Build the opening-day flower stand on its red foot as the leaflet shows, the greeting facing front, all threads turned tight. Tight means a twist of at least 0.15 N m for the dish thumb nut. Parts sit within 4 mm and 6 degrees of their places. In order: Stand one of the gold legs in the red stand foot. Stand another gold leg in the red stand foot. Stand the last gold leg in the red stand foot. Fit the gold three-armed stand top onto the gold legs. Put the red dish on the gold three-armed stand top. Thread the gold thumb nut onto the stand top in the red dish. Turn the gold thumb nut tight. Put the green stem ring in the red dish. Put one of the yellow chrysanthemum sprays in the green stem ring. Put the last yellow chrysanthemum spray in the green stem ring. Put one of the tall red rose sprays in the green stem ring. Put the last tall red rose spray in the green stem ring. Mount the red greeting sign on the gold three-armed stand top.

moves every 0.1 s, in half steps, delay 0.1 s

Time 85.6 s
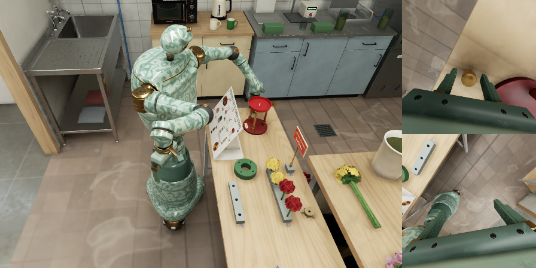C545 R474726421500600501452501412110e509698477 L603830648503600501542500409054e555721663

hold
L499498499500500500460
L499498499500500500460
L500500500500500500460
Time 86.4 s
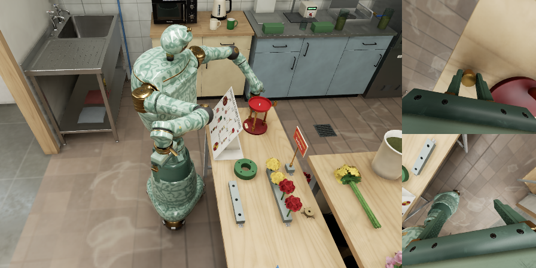C545 R474726421500600501452501412110e509698477 L603823650503600501542500409030e553719666

L497412521500496500500
L498402514499492501500
L497394506499490501500
L497392500499488501500
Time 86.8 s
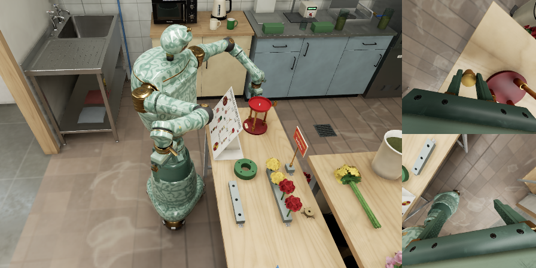C545 R474726421500600501452501412110e509698477 L603804652503600501547499412030e545710676

L500390497500486500500
L501390490501486501500
L502394477500486503500
L503406455499482501500
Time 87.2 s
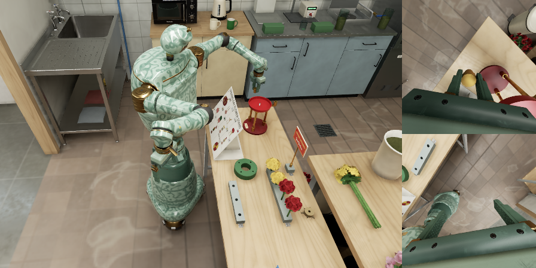C545 R474726421500600501452501412110e509698477 L603778649503600501557499418030e538706680

L503426428500478500500
L505452408500476500500
L505476395499478501500e553494462
L505492389499480501500e558490453
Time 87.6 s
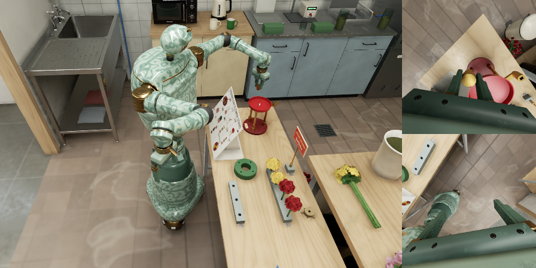C545 R474726421500600501452501412110e509698477 L603769632502600502569500427030e545705675

L506496388500480500500e556494446
L506498401499482499500e551496449
L503500419499484499500
L501498450499490499500
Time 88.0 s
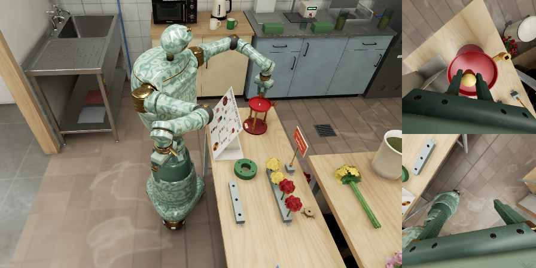C545 R474726421500600501452501412110e509698477 L604769610502600502578500437030e556703664

L500498479500496500500
hold
hold
hold
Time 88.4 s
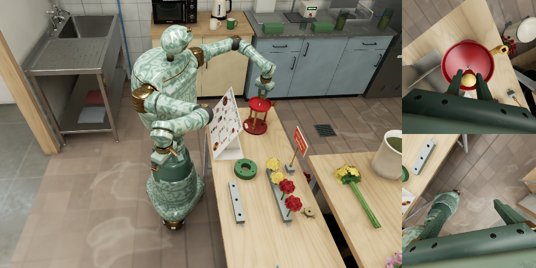C545 R474726421500600501452501412110e509698477 L604769608502600502579500439030e558703662

hold
L496518499
L493536499
L494532500
L499518501
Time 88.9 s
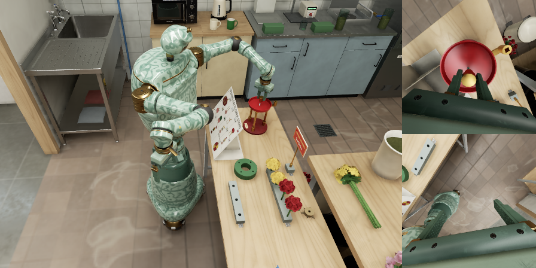C545 R474726421500600501452501412110e509698477 L604774607502600502579500439030e558705662

L499514501
L497514500
L500514500
L500512500
